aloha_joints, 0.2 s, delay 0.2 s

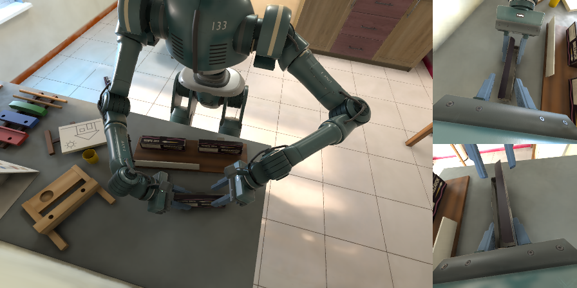R joints 48 6 -47 63 -98 79 -72, 495 70 20, -20 71 -67, 96 27 0, 34. L joints 54 58 -64 107 -89 53 -39, 479 160 82, 25 -61 -75, -96 -26 -10, 42. Torso joints 367. Base. Camera 716 186 680, -57 -10 -82, -24 97 6
[0.945, 1.016, -1.116, 1.864, -1.561, 0.923, -0.684, 0.38, 0.839, 0.109, -0.818, 1.093, -1.718, 1.372, -1.251, 0.31, 0.367, 0.000, 0.000, 0.000]

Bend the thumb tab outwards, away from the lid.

[0.889, 0.943, -1.104, 1.795, -1.386, 0.840, -0.804, 0.38, 0.837, 0.108, -0.818, 1.090, -1.718, 1.370, -1.256, 0.29, 0.368, 0.000, 0.000, 0.000]
